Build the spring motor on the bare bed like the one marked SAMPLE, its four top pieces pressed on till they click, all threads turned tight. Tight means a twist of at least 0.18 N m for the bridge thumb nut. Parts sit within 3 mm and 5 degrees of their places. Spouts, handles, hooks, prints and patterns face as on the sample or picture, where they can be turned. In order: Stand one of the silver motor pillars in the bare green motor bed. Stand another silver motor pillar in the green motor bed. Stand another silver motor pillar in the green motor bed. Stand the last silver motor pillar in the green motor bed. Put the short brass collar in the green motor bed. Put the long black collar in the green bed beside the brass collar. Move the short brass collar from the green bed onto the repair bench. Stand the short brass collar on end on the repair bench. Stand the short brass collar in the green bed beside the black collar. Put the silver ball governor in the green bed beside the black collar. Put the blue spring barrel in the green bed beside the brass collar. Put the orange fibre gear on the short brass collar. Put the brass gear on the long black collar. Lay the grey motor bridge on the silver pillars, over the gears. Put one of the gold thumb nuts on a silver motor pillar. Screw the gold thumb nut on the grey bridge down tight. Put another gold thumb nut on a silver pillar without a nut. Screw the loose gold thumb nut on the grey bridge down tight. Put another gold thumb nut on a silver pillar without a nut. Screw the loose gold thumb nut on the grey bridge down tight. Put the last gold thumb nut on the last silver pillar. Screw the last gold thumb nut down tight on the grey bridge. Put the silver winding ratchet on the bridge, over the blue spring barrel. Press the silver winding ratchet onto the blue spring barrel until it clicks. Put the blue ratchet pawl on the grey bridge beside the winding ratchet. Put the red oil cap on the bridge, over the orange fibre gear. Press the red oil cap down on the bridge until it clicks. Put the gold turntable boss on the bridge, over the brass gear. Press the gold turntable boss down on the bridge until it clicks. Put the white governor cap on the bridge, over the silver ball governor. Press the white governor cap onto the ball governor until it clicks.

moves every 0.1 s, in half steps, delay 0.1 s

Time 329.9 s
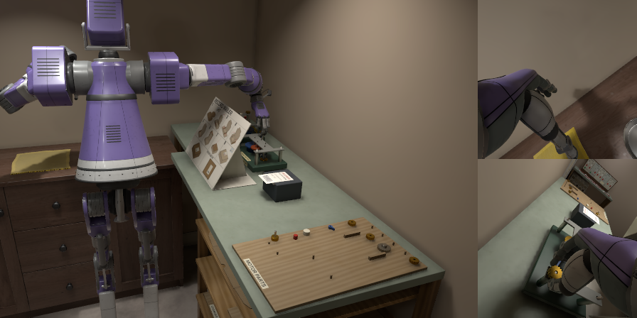C523 R536651699500600499534500406022t514528624i524565625m506566625r489543556e500577659 L315617705500600500526500404096t515512623i521394624m504394625r487393622e280604628

R500500500500398500500t500499500m500501500
R500498500501394502500
R500500500501392502500i499501500r500499503e532514396
R499500498503392501500r500499505
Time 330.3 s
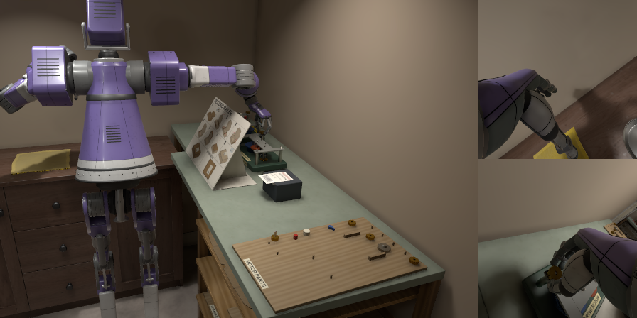C523 R536651698499600499586500449025t514527624i524566625m507567625r489543556e508577642 L315617705500600500526500404096t515512623i521394624m504394625r487393622e280604628

R499500498502390499500r500499505e519520392
R499498498503392501500i500501500r501499505
R499502498501394502500r501499504
R502502496500402500500m500501500r501499504e500502423
